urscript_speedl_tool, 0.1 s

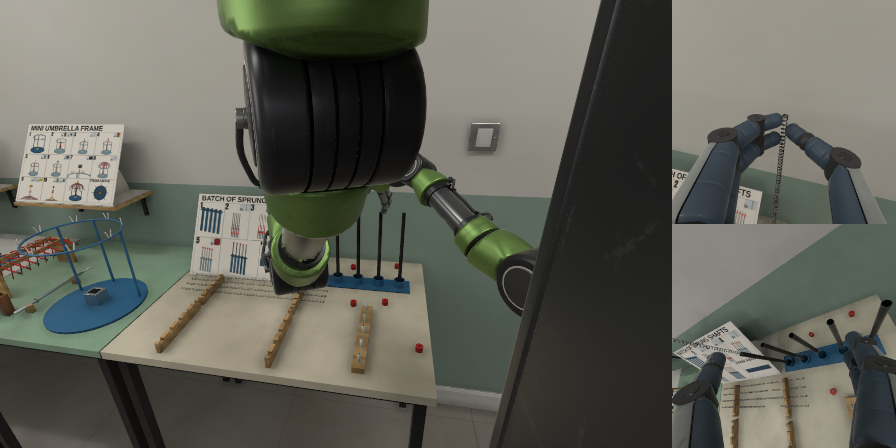R 75 302 904, -18 65 74, 86 46 -20, 126, tips 0 -75 146, 12 74 147, -12 74 147. L -70 70 980, 0 3 100, 100 0 0, 3, tips 0 10 145, 12 -10 146, -12 -10 146. Base. Camera 1364, -1 40 92, 100 2 0

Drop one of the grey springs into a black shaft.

speedl(in_tool([-0.003, 0.000, -0.001, 0.03, 0.01, 0.02]), a=5) # right
rq_move(0) # right
set_thumb([0.000, 0.000, 0.000]) # right
set_index([0.000, 0.000, 0.000]) # right
set_middle([0.000, 0.000, 0.000]) # right
speedl(in_tool([-0.243, 0.002, 0.007, 0.00, 0.00, 0.00]), a=5) # left
rq_move(255) # left
set_thumb([0.000, 0.000, 0.000]) # left
set_index([0.000, 0.000, 0.000]) # left
set_middle([0.000, 0.000, 0.000]) # left
set_base([0.000, 0.000, 0.00])
